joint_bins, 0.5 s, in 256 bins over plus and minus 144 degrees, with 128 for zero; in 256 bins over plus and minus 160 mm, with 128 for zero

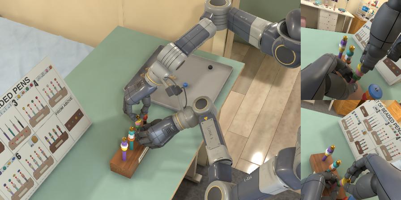R joints 37 85 -89 97 61 -64 45, 541 -86 157, -1 0 -100, 94 34 -1, 5, tips 15 37 124, 24 58 125, 7 56 125, -9 41 62, -21 40 56. L joints -14 38 -61 78 -30 -94 151, 538 -80 86, 74 -35 -57, -43 -90 0, 6, tips 15 -37 124, 21 -58 125, 4 -58 126, -12 -53 122, -27 -54 109. Torso joints 628. Base. Camera 393 808 1111, 9 -71 -70, -99 -12 0

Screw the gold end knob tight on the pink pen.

110 129 128 118 122 96 178 0 128 128 128 128 128 128 128 128 128 127 128 127 128 128 128 128 128 128 128 128 128 128 0 128 128 128 128 128 128 128 128 128 128 128 128 128 128 128 127 128 128 128
